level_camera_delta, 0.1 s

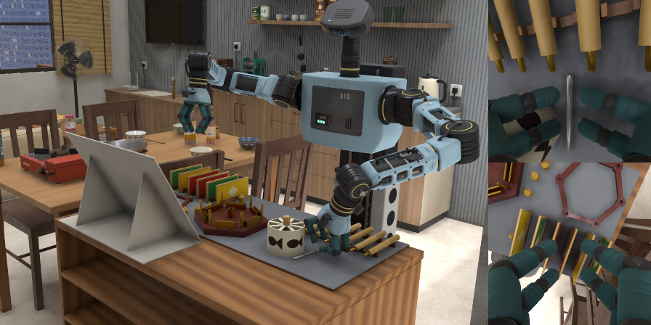R -156 351 1759, -7 99 -16, -92 0 40, 24, tips 19 -20 131, 19 20 131, -19 20 131, -19 -20 131. L 208 568 1306, -26 91 33, 55 42 -72, 16, tips 19 16 109, 19 -16 109, -19 -16 109, -19 16 109. Base. Camera 590, 0 25 97, 100 -2 0

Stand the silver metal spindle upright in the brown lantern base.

R500500500t500500500i500501499m500501499r500499499 L499502501500500500500t500500500i500500500m500500500r500500500 B500500500
